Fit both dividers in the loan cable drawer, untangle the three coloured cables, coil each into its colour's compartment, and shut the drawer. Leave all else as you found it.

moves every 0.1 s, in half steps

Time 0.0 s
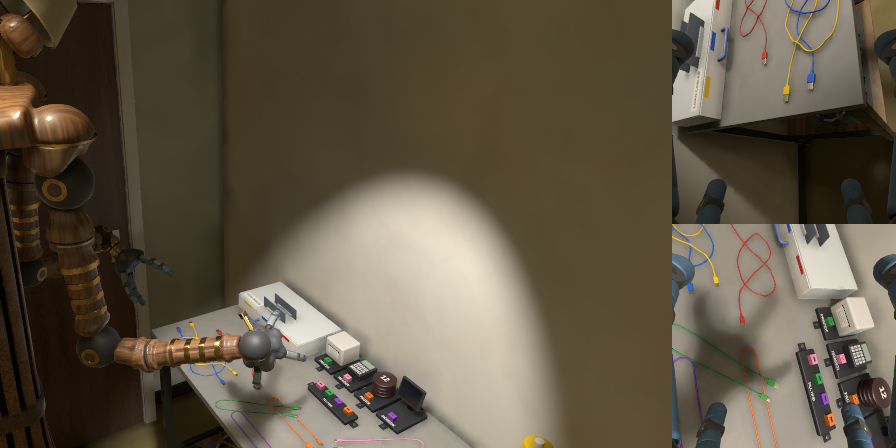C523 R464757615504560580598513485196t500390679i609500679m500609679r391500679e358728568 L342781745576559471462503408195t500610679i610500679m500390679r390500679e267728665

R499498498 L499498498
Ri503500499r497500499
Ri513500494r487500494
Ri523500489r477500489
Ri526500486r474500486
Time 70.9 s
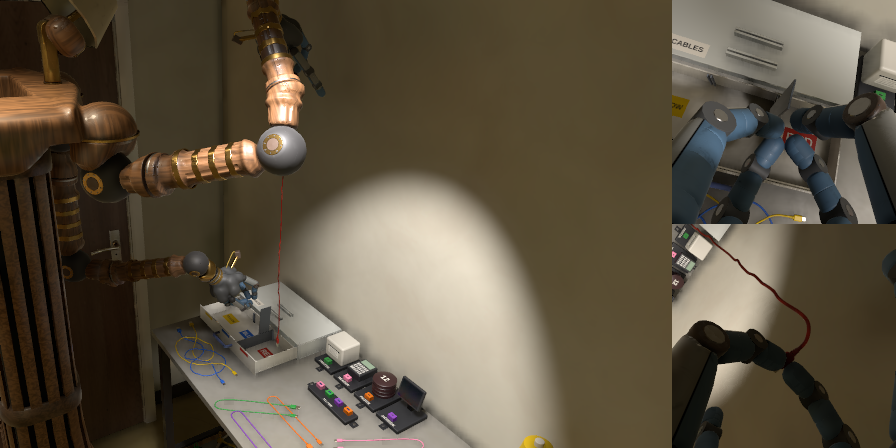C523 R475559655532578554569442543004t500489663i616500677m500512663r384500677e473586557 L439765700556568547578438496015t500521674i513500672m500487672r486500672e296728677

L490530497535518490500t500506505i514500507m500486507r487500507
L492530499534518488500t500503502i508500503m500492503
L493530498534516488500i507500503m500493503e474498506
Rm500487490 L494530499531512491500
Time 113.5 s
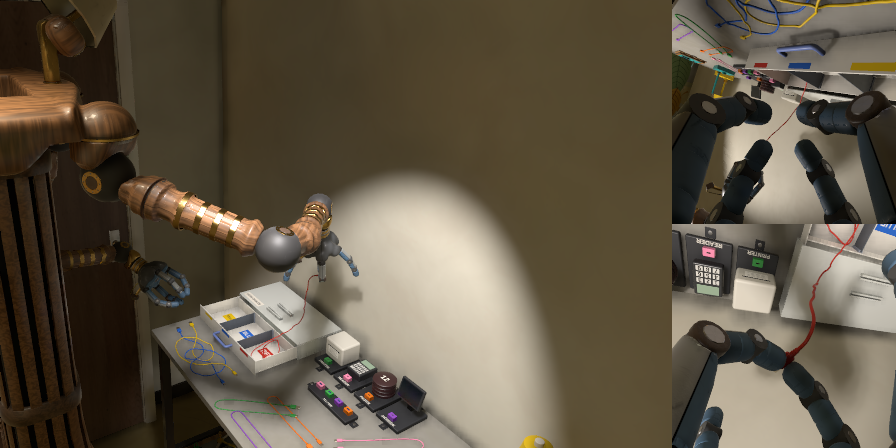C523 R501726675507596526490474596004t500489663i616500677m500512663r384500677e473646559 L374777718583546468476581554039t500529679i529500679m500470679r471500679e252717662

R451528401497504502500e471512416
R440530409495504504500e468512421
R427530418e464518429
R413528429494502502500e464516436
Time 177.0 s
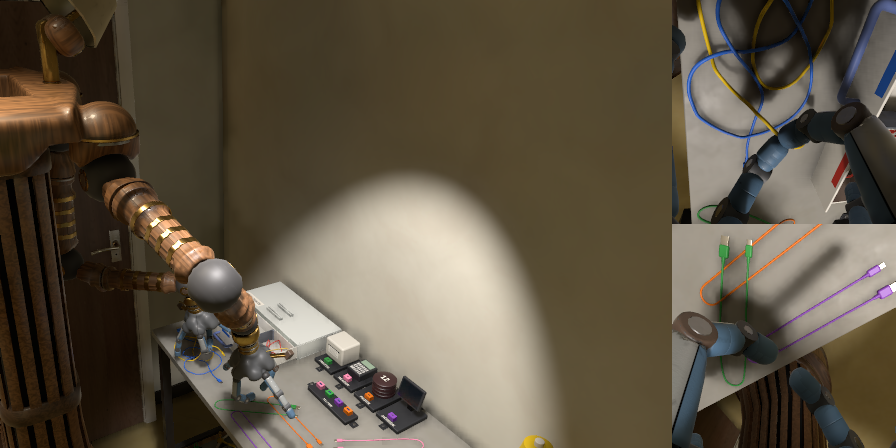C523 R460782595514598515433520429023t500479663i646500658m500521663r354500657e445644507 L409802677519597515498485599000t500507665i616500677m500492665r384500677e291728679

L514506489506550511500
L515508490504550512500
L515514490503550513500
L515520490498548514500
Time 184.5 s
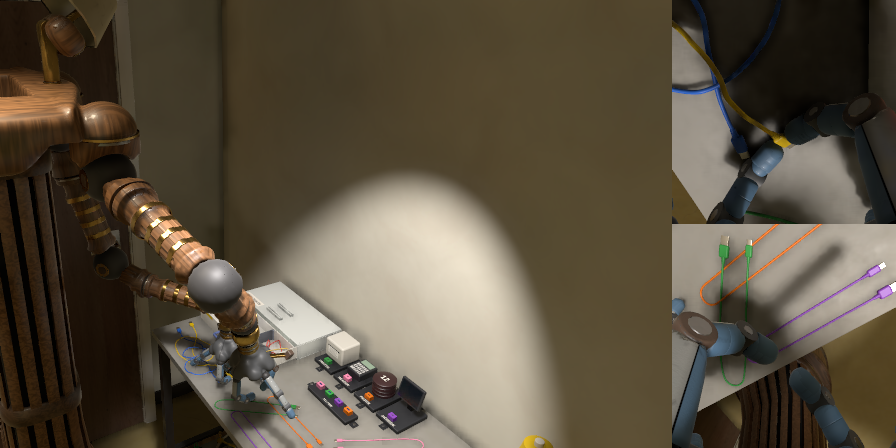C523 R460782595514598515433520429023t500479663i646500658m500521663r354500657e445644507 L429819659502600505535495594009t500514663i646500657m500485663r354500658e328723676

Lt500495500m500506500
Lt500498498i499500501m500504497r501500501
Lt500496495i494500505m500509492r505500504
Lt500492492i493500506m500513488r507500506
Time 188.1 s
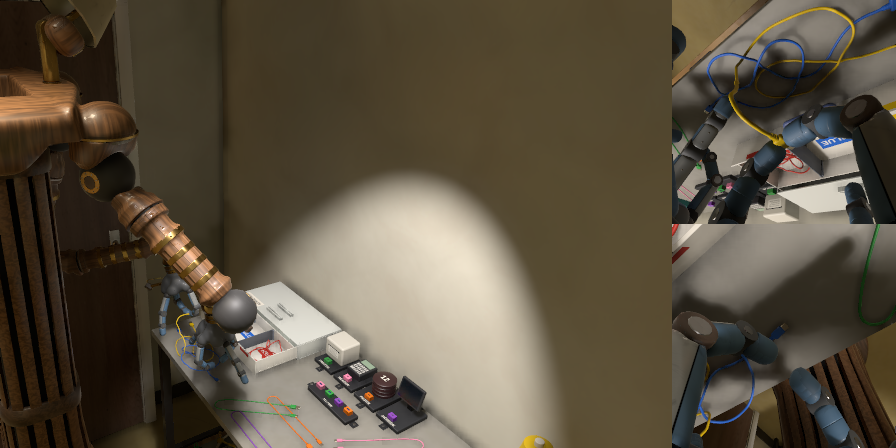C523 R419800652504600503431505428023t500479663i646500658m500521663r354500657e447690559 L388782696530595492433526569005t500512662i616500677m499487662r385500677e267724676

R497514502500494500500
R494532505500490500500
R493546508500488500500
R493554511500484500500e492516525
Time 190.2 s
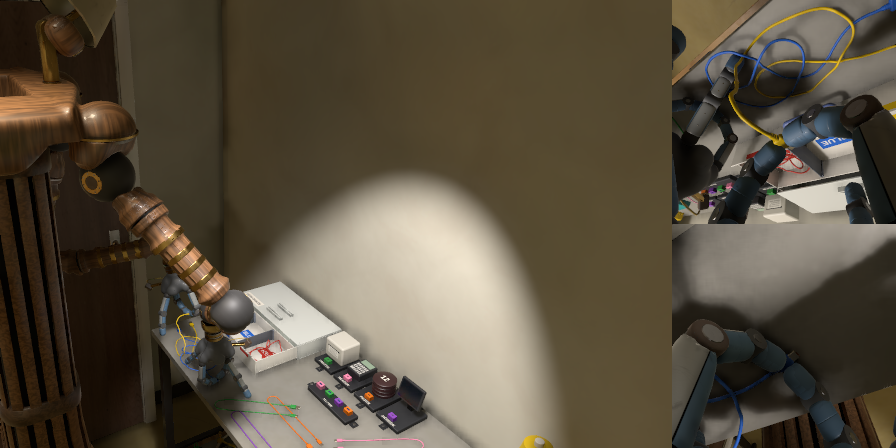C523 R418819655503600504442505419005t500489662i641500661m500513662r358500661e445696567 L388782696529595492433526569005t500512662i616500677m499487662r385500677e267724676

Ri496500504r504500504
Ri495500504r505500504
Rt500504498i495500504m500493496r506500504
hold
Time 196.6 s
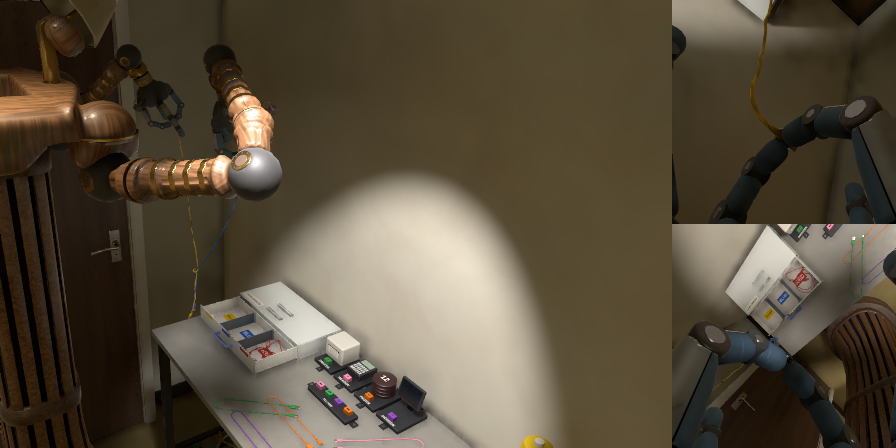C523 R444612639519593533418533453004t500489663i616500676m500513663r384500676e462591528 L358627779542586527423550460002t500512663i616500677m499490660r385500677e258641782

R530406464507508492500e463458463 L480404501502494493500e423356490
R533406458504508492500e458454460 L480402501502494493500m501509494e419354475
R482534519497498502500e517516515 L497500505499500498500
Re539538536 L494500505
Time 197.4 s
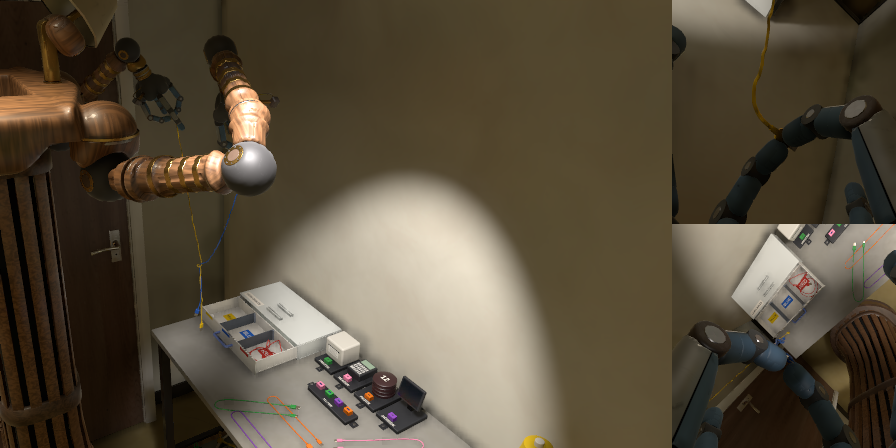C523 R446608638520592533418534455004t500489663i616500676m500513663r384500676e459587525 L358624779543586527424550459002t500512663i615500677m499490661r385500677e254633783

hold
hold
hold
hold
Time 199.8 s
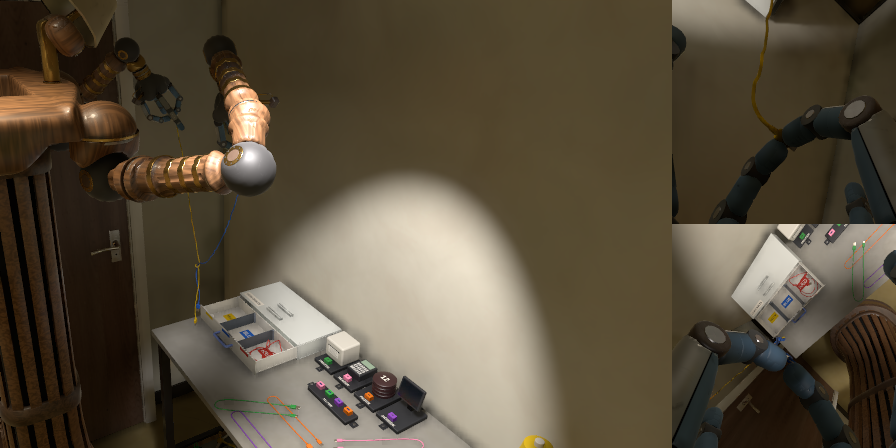C523 R445608638520592533418534455004t500489663i616500676m500513663r384500676e459587525 L357624779543586527424551459002t500512663i615500677m499490661r385500677e253633783

Lt500489489
hold
hold
hold
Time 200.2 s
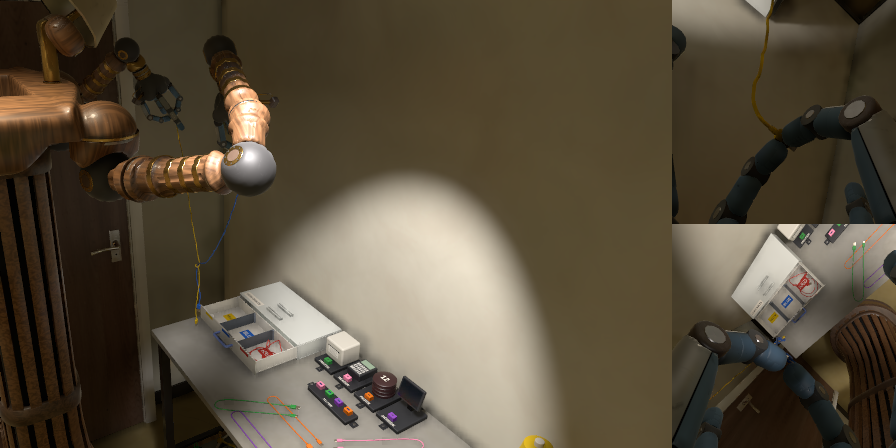C523 R445608638520592533418534455004t500489663i616500676m500513663r384500676e459587525 L357624779543586527424551459002t500512663i615500677m499490661r385500677e253633783

hold
hold
Lm500505498
hold
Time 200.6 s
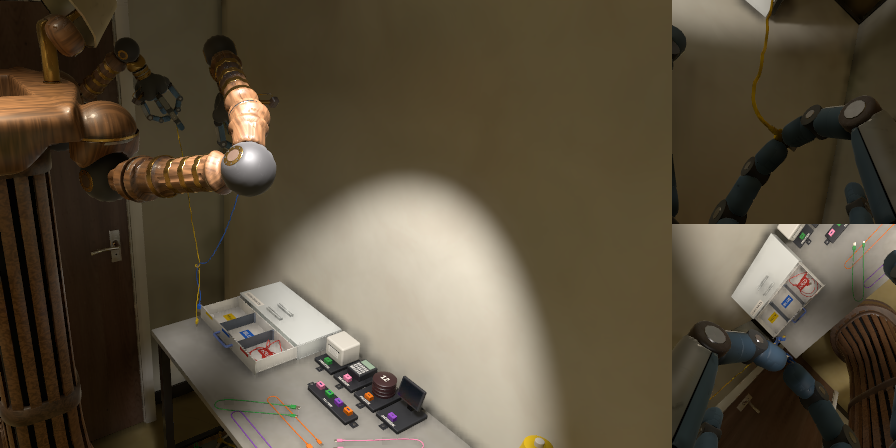C523 R445608638520592533418534455004t500489663i616500676m500513663r384500676e459587525 L357624779543586527424551459002t500512663i615500677m499490661r385500677e253633783

hold
hold
hold
R503492490502500499500 L507498492503500500500e502480503
R509484480500502497500 L514496486504498502500e502458506
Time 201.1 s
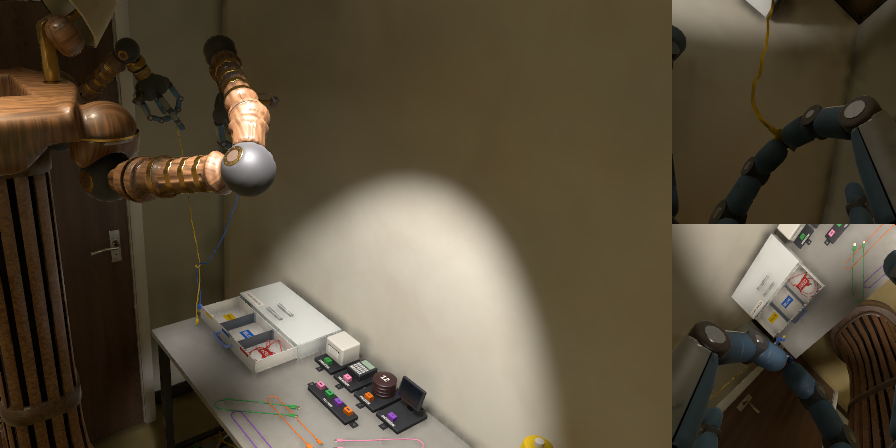C523 R446607637520592534418535455004t500489663i616500676m500513663r384500676e459588524 L358624779543586528424551460002t500512663i615500677m499490661r385500677e253632783

R494502502500500500500 L497500500500500500500
hold
hold
hold
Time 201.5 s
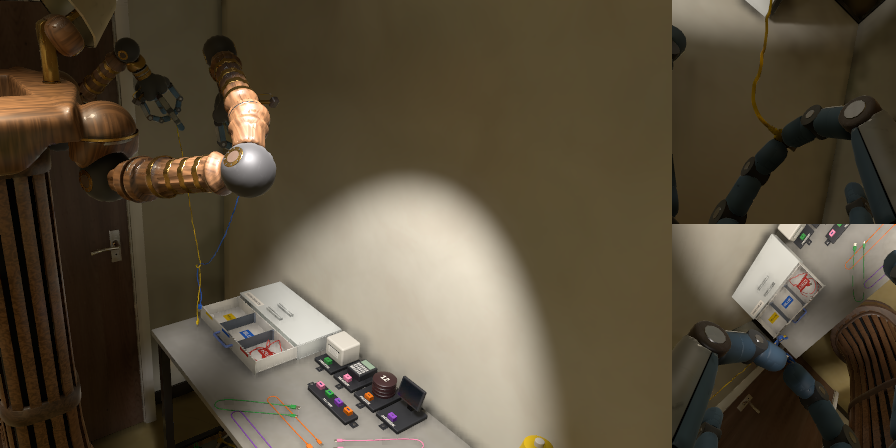C523 R446608638520592534418535455004t500489663i616500676m500513663r384500676e459588525 L358624779543586528424551460002t500512663i615500677m499490661r385500677e253633783

R496498498
hold
hold
hold
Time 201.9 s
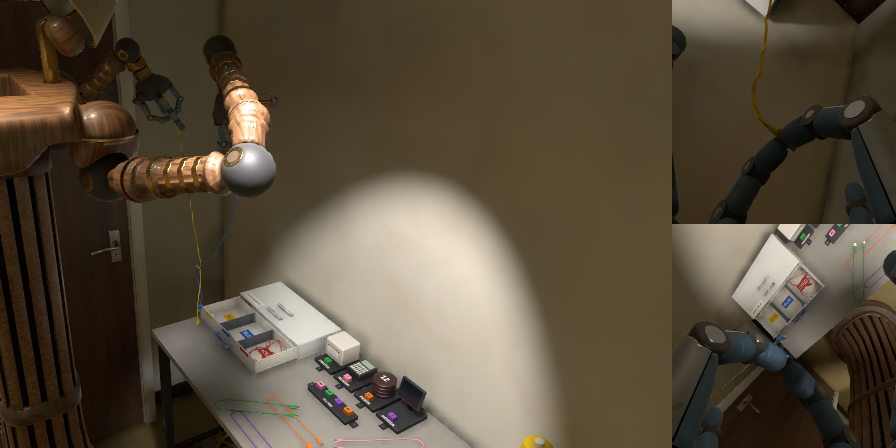C523 R446608637520592534418535455004t500489663i616500676m500513663r384500676e459588524 L358624779543586528424551460002t500512663i615500677m499490661r385500677e253633783

hold
hold
hold
hold
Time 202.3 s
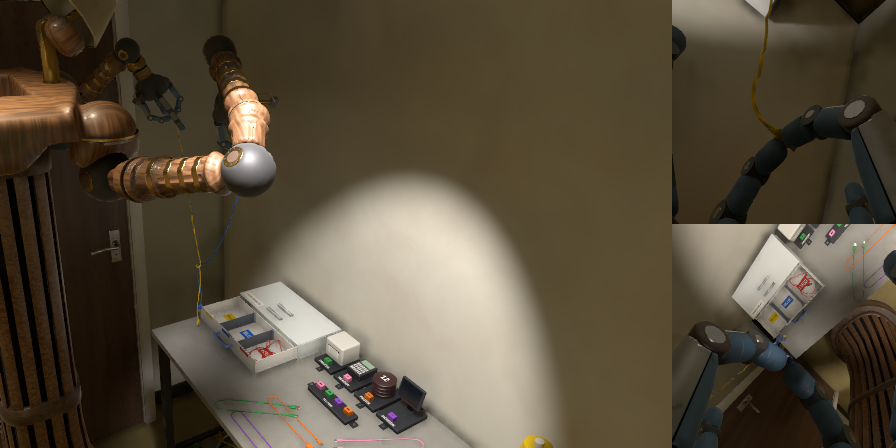C523 R446608637520592534418535455004t500489663i616500676m500513663r384500676e459588524 L358624779543586528424551460002t500512663i615500677m499490661r385500677e253633783

hold
hold
hold
hold
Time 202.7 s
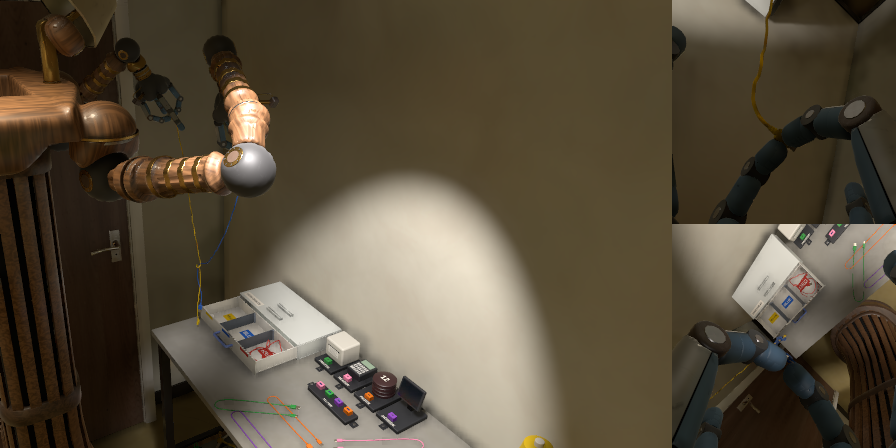C523 R446608637520592534418535455004t500489663i616500676m500513663r384500676e459588524 L358624779543586528424551460002t500512663i615500677m499490661r385500677e253633783

B500497500
B500487500
B500473500
B500463500
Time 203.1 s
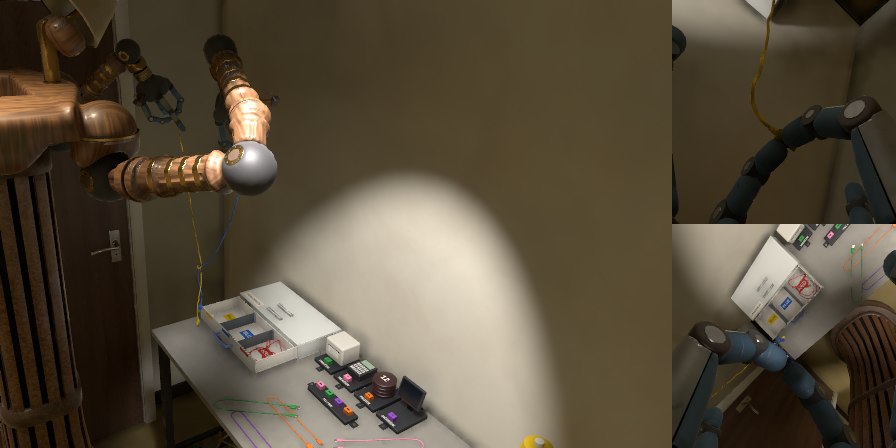C523 R447607635521592533418535454004t500489663i616500676m500513663r384500676e463588519 L359625777543586527424551459002t500512663i615500677m499490661r385500677e257632778

B500461500
B500467499
B500480499
hold
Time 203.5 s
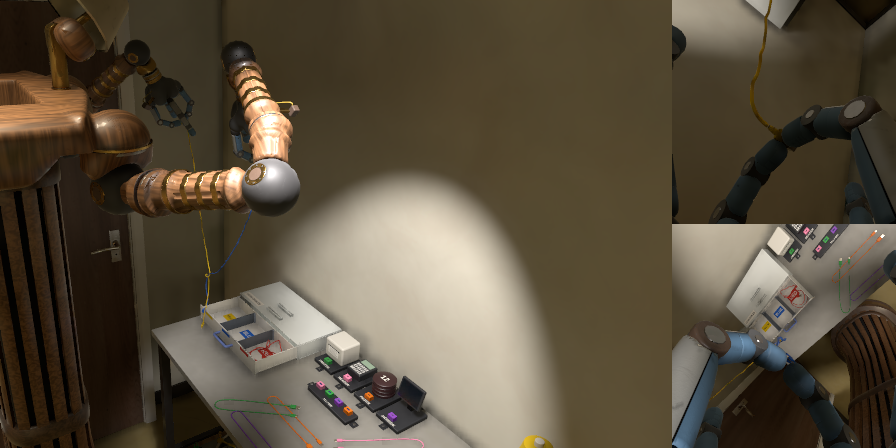C523 R460608617520592535418535455004t500489663i616500676m500513663r384500676e471588508 L373623759542586528423550460002t500512663i615500677m499490661r385500677e266632767

hold
hold
hold
hold
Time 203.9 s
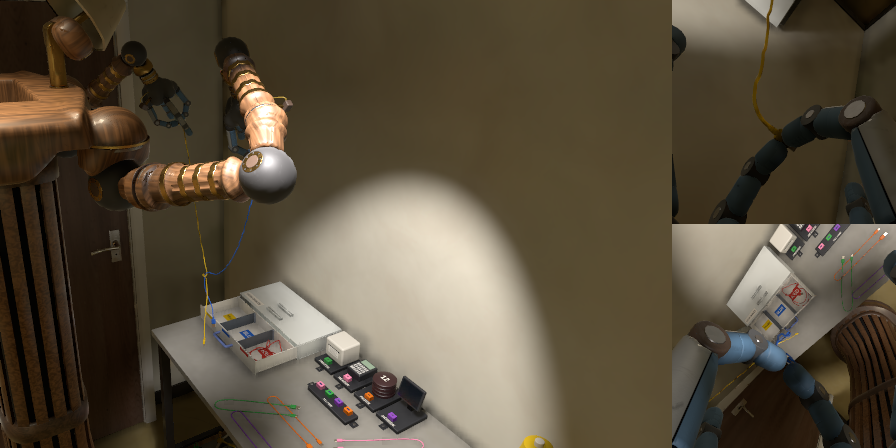C523 R455607625521592533418535454004t500489663i616500676m500513663r384500676e471587510 L367625766543586527424551459002t500512663i615500677m499490661r385500677e264633767

hold
R513502477
hold
hold
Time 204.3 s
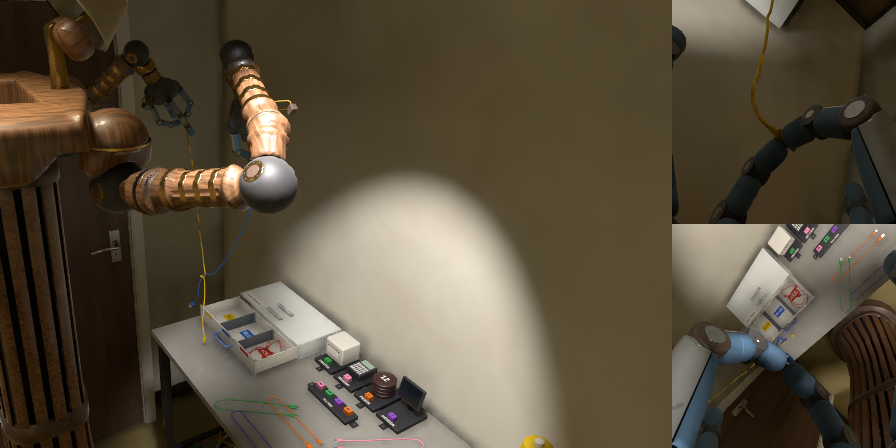C523 R458608620520592534418535455004t500489663i616500676m500513663r384500676e471588508 L371624762542586528423551460002t500512663i615500677m499490661r385500677e266632767

hold
R491498507 L492502506
R496498501
hold
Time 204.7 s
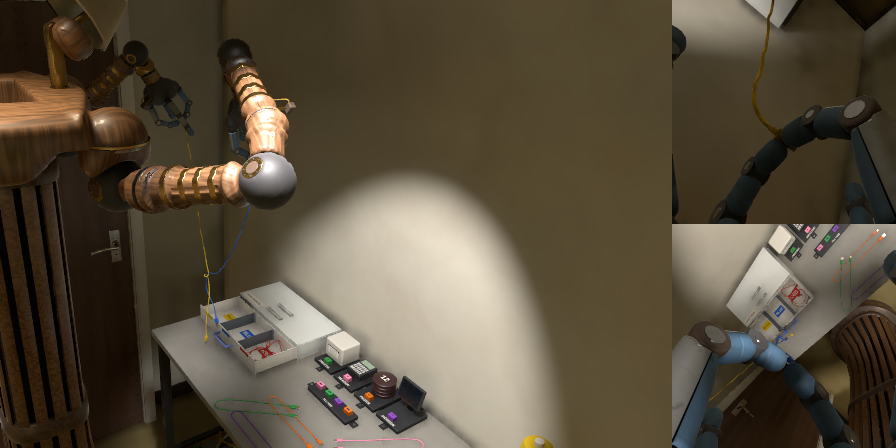C523 R457608622520592534418535455004t500489663i616500676m500513663r384500676e471588508 L369624764543586527424551460002t500512663i615500677m499490661r385500677e265632767

L501496492
hold
hold
hold
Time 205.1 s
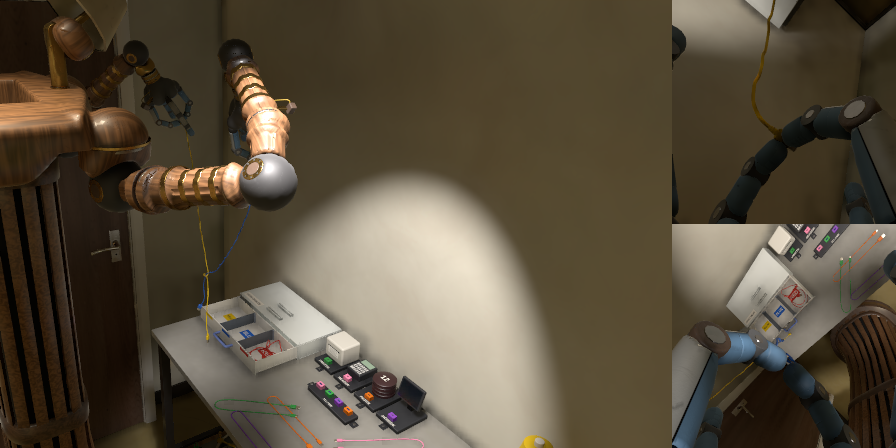C523 R458608621520592534418535455004t500489663i616500676m500513663r384500676e471588508 L370624763543586528424551460002t500512663i615500677m499490661r385500677e266632767

hold
hold
hold
hold
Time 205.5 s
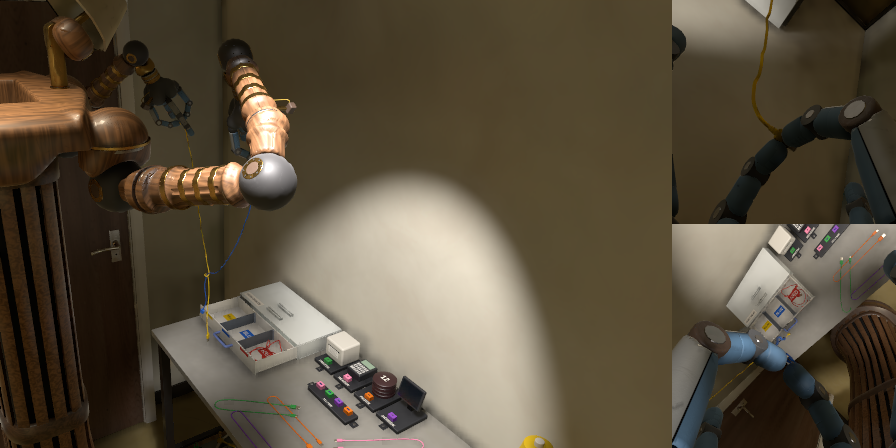C523 R457608622520592534418535455004t500489663i616500676m500513663r384500676e471588508 L370624763543586527424551460002t500512663i615500677m499490661r385500677e265632767

hold
hold
hold
hold
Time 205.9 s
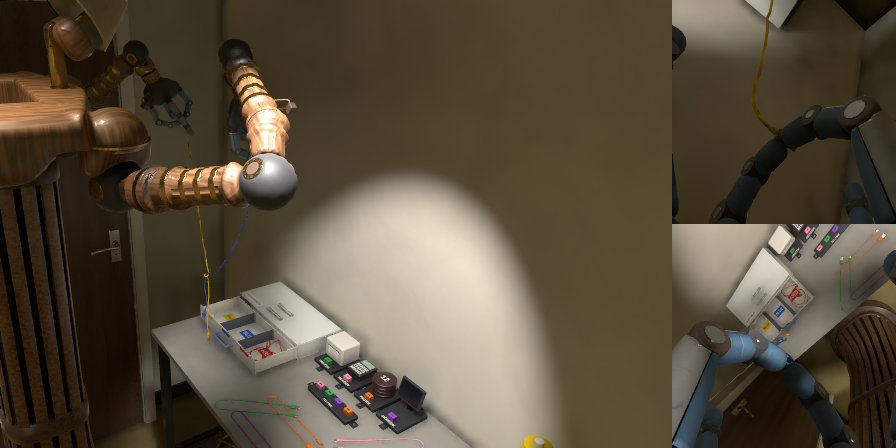C523 R457608621520592534418535455004t500489663i616500676m500513663r384500676e471588508 L370624763543586527424551460002t500512663i615500677m499490661r385500677e265632767

Ri499500501m502486489r500500501
hold
hold
hold
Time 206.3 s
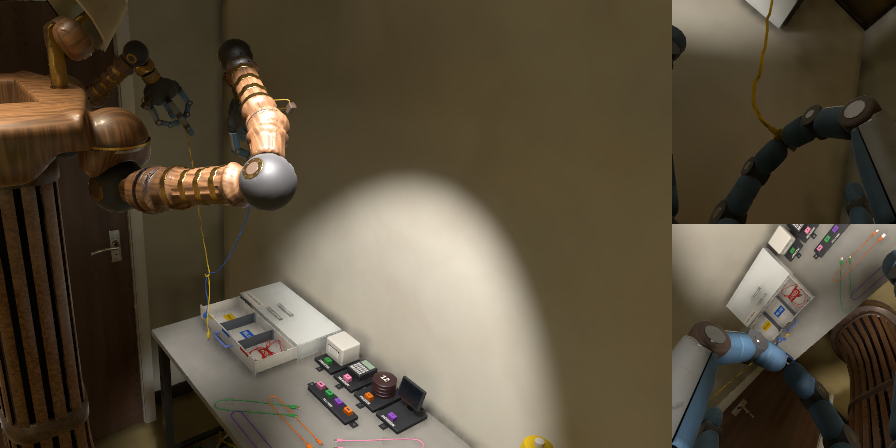C523 R457608622520592534418535455004t500489663i616500677m500513663r384500677e471588508 L370624763543586527424551460002t500512663i615500677m499490661r385500677e265632767

hold
hold
hold
hold
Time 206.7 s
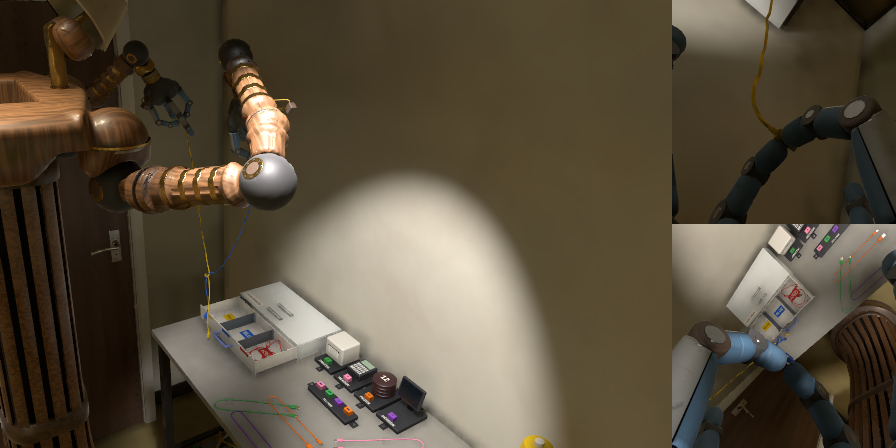C523 R457608621520592534418535455004t500489663i615500677m500513663r384500677e471588508 L370624763543586527424551460002t500512663i615500677m499490661r385500677e265632767

hold
hold
hold
hold
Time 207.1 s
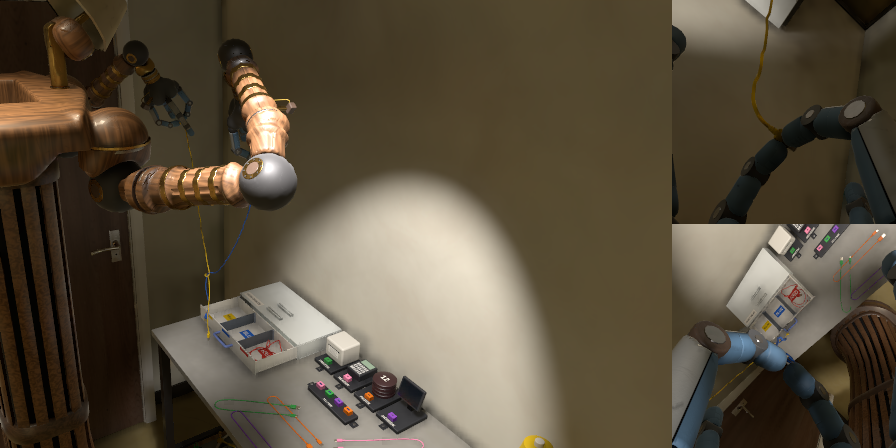C523 R457608621520592534418535455004t500489663i615500677m500513663r384500677e471588508 L370624763543586527424551460002t500512663i615500677m499490661r385500677e265632767

hold
hold
hold
R504490489 L499492498e496486501
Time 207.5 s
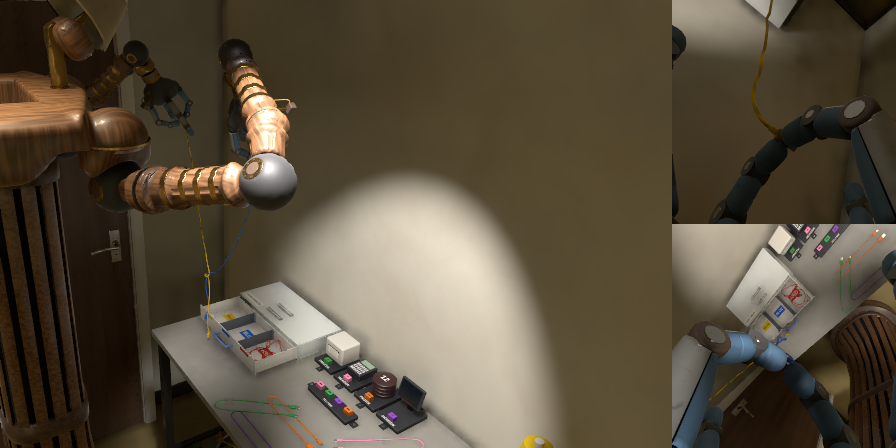C523 R457608621520592534418535455004t500489663i615500677m500513663r384500677e471588508 L370624763543586527424551460002t500512663i615500677m499490661r385500677e265632767

R509480480500502497500 L499484498503500500500e487468500
R515472470499504496500e478484476 L499478498504498499500e486462496
R522464460499504496500e458464457 L500472500e486458501
R528454452501504494500e454470455 L498466501504498499500e481444495
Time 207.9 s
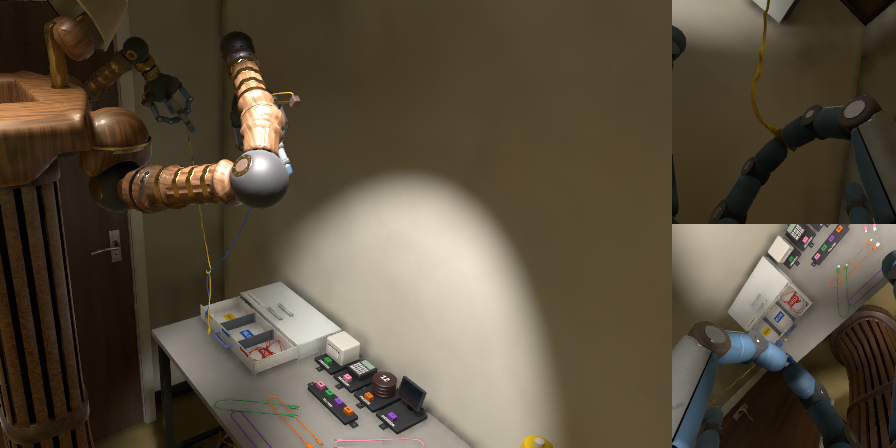C523 R462602616523592533418536456004t500489663i615500677m500513663r384500677e465584502 L370620764543586529424551460002t500512663i615500677m499490661r385500677e262624766

R534446447501506492500e465486466 L498462501506498498500e473432491
R541444442499506493500e456478461 L500460503506498498500e472428484
R545446441498506491500e442466456 L502460506506496498500e476430486
R544446439500508490500e453478463 L501460504506496498500e488446492
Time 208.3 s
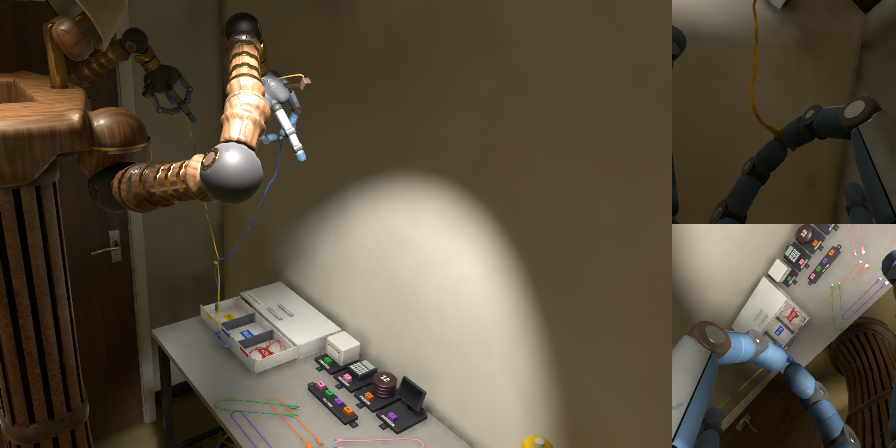C523 R471590604530590532418541460004t500489663i615500677m500513663r384500677e454579492 L371611765542584534426554460002t500512663i615500677m499490661r385500677e256608763

R544446439500508490500e469494474 L498462504506498498500e500464497
R547448440500508487500e475498479 L498462504506498498500
R547448440500508487500e477500480 L498464504506496498500
R545448438500510487500e475496482 L497464502504496499500
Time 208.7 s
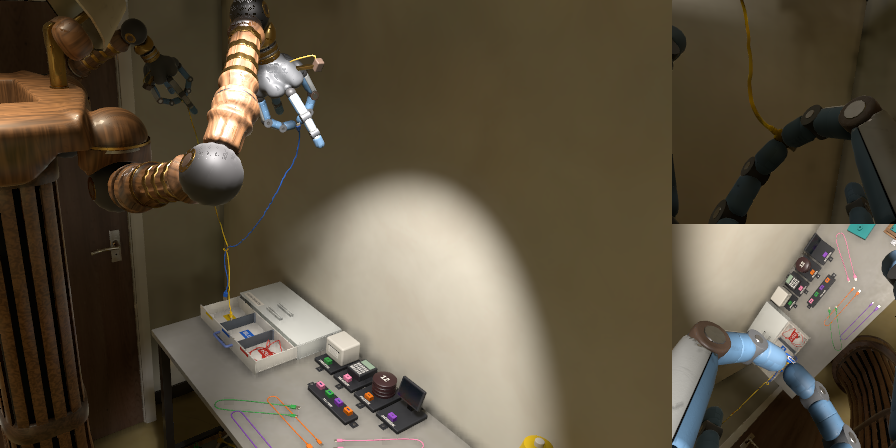C523 R482578591539587531420548465004t500489663i615500677m500513663r384500677e448579486 L371603767542582539427556461002t500512663i615500677m499490661r385500677e256601763

R546450435499510486500e476498483 L497464502504496499500e491454489
R546450435499510486500e480500485 L497464502e481442479
R547452434500510487500e482500487 L494466499503498500500e490452485
R549454436500510487500e482500487 L494466502504498499500e502470493
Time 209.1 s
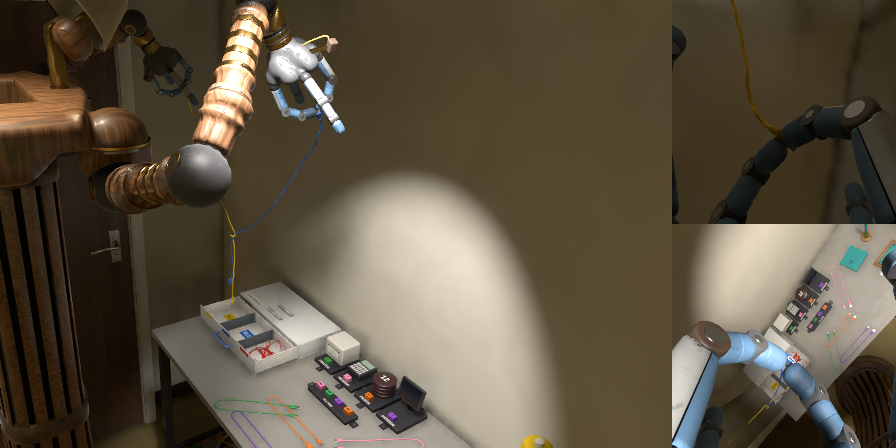C523 R494567577549583528422555470004t500489663i615500677m500513663r384500677e443579482 L370596768541581542428557461002t500512663i615500677m499490661r385500677e253590759

R550458437500510487500e484498490 L497468502503496498500e505478496
R553460438500510487500e485498491 L498470504e506478498
R551462436500510490500e488500492 L498470504502498499500
R550466434498510491500e488496494 L494470502502498499500
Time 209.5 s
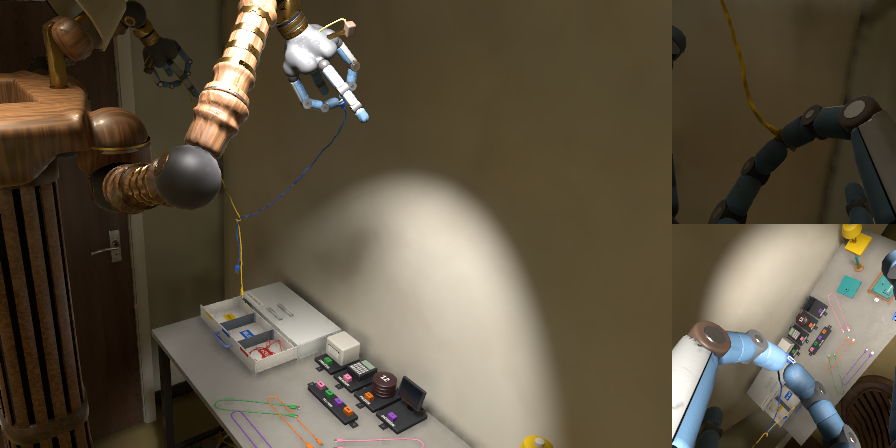C523 R507558563556579524425561476004t500489663i615500677m500513663r384500677e440579480 L370589769541580544429559460002t500512663i615500677m499490661r385500677e254585758

R549468433498510491500e489494496 L493470501502498499500
R548468431498510494500e494492499 L493468501502496499500
R549470430498510497500e497488502 L494470499
R552474430498510497500e495484504 L496472501500498497500
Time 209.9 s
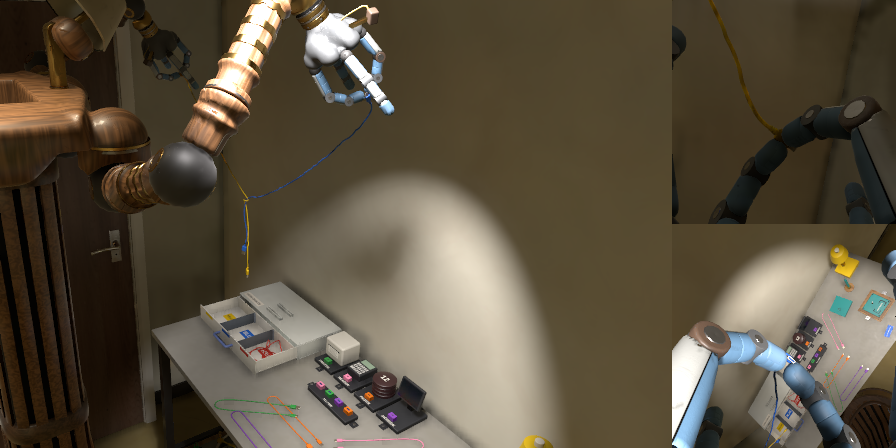C523 R519551547560577520425563480004t500489663i615500677m500513663r384500677e438577480 L370582769541579545430559459002t500512663i615500677m499490661r385500677e255581757

R553476432496510498500e501484507 L497472502500498497500
R550476434497510500500e503482510 L496474501500498497500
R547478440497508500500e504482512 L496476501
R540482445496508498500e503486510 L494480502500498497500
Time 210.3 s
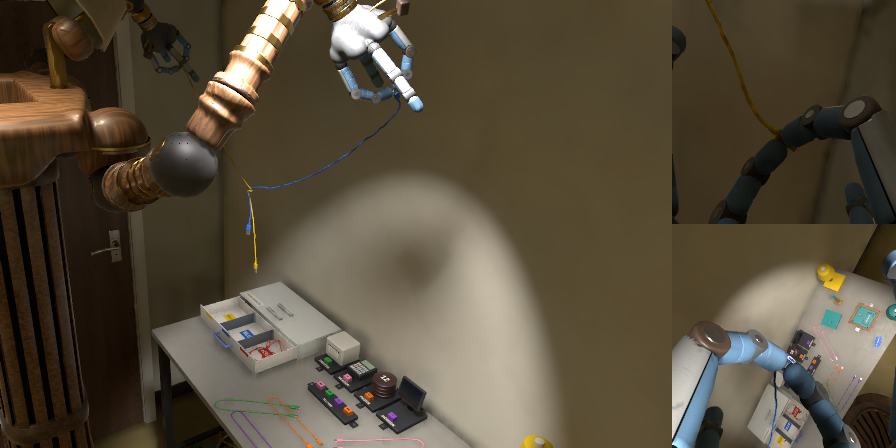C523 R531546532561578515424563484004t500489663i615500677m500513663r384500677e438573482 L370576770542578546432560458002t500512663i615500677m499490661r385500677e255578756

R535486451498508497500e505488509 L493482501
R527488460499506498500e505490509 L494484499
R522490467499504498500e503490508 L494486499
R516492475499504498500 L496492501
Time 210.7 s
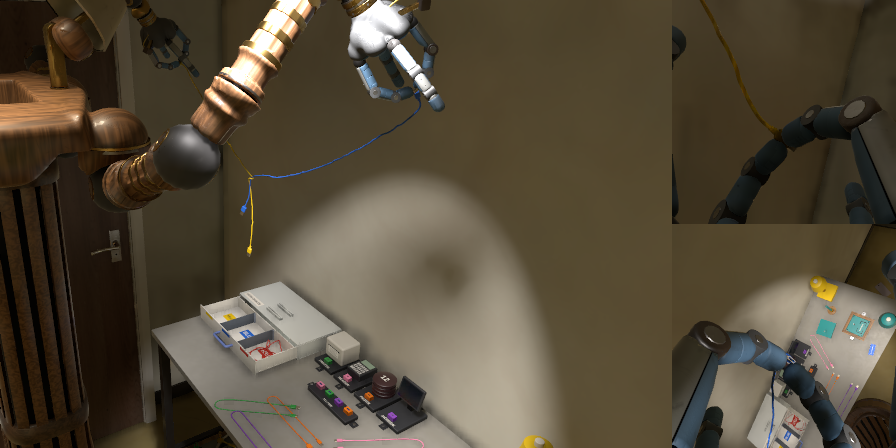C523 R539544523562578511423563486004t500489663i615500677m500513663r384500677e439570484 L369573770542578546433561458002t500512663i615500677m499490661r385500677e256577756

R509496483 L496494501500498500500
R502496493499502498500
hold
R496498501499502498500
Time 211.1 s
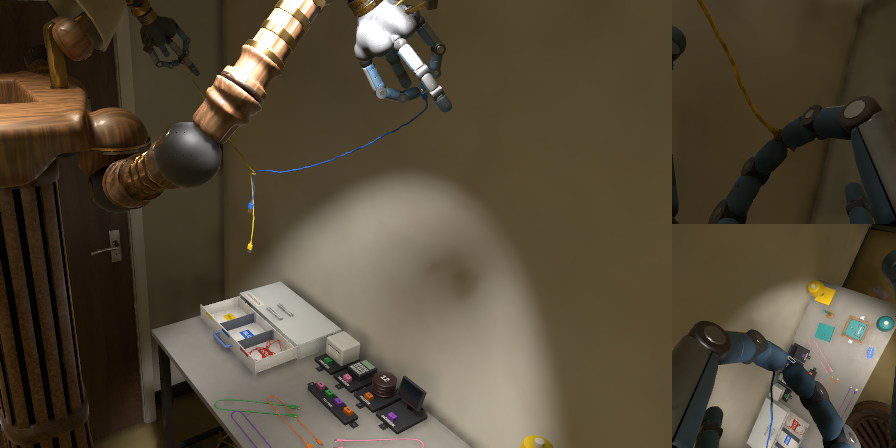C523 R541543520562578510423563487004t500489663i615500677m500513663r384500677e439570484 L370572770541578547433561457002t500512663i615500677m499490661r385500677e256576756

hold
hold
hold
hold
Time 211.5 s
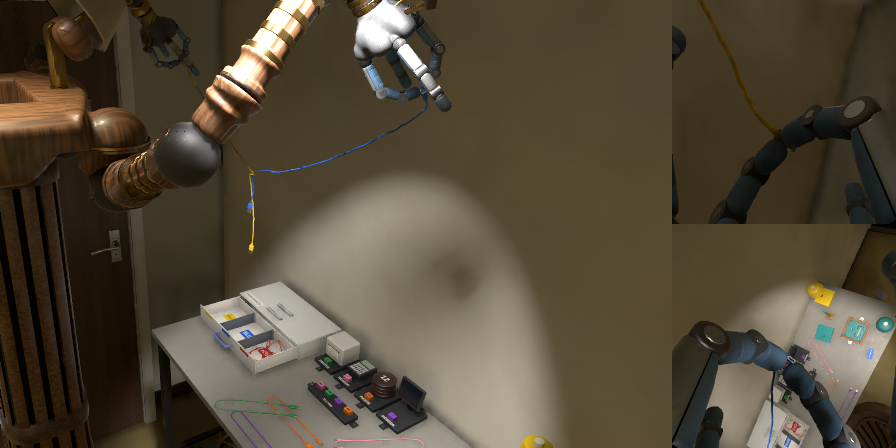C523 R541544520562578509423563487004t500489663i615500677m500513663r384500677e439570484 L369572770541578547433561457002t500512663i615500677m499490661r385500677e256576756

hold
hold
hold
hold
